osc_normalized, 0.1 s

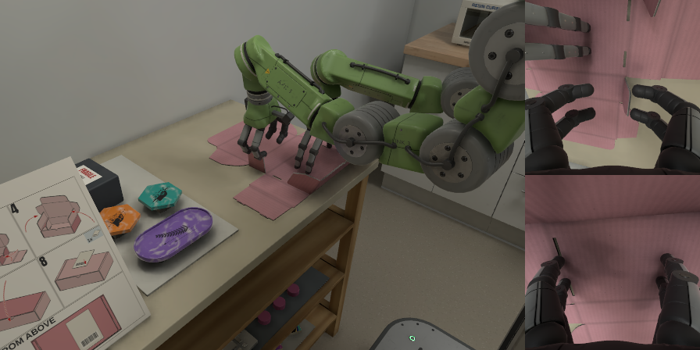R 509 -34 14, 1 0 -100, 2 100 0, 126, tips 19 -74 146, 18 74 147, -18 75 146, -18 -74 146. L 585 105 72, 2 -19 -98, -3 98 -19, 46, tips 18 31 131, 18 -31 131, -18 -31 131, -18 33 131. Base. Camera -2 785 603, 54 -62 -57, -75 -67 1

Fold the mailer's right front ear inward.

[-0.002, 0.001, 0.001, 0.000, 0.000, 0.000, -0.86, 0.000, 0.000, 0.000, 0.000, 0.000, 0.000, 0.000, 0.000, 0.000, 0.000, 0.000, 0.000, -0.007, 0.009, 0.009, 0.007, 0.005, 0.000, 0.27, 0.000, 0.000, 0.000, 0.000, 0.000, 0.000, 0.000, 0.000, 0.000, 0.000, 0.000, 0.000, 0.000, 0.000, 0.000]
